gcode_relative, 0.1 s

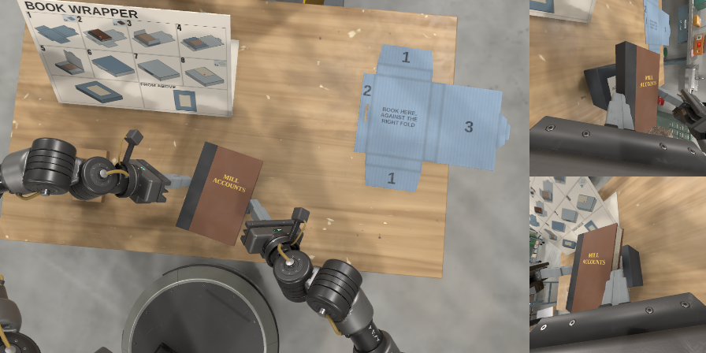R 509 96 149, 30 67 -68, 54 -70 -47, 0. L 467 248 149, 43 -56 -70, -1 -78 62, 0. Base. Camera 499 59 1270, 7 5 -100, 57 -82 0

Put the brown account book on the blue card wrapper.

T1 G91 G1 X0.0 Y0.0 Z0.0 A0.0 B0.0 C0.0 S0.1
M100 (base) 0.0 0.0 -0.2
